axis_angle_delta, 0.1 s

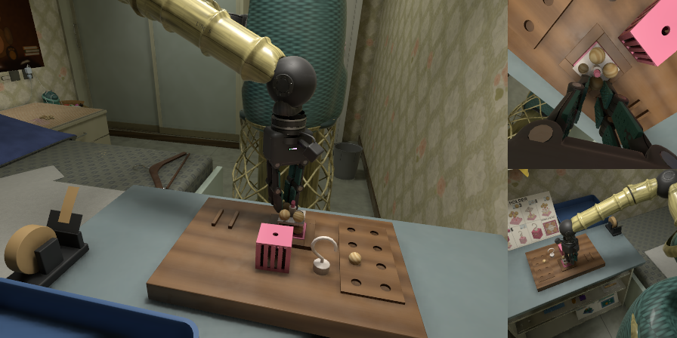R 668 138 99, 0 0 -100, 57 -82 0, 20. Camera 1222 244 417, -87 -27 -41, -30 95 2

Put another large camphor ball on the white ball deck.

position: 0.0 0.0 0.0; gripper: 1.7
